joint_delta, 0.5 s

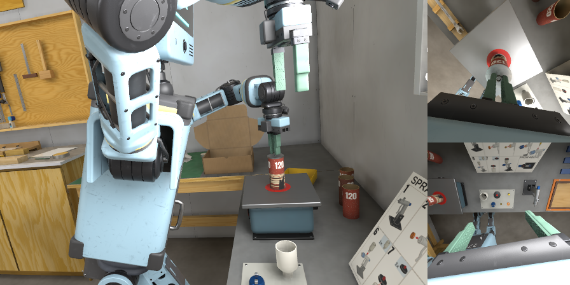R joints 6 134 46 102 -41 101 -140, 358 -298 514, 0 0 -100, 0 -100 0, 110. L joints 125 32 -95 110 104 -89 106, 427 112 274, -1 0 -100, 49 -87 0, 12. Torso joints 464. Base. Camera 194 -794 531, 2 98 -21, 99 -5 -12

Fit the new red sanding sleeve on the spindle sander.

R499501500500500500500500 L530494470495520518914488 B500500500
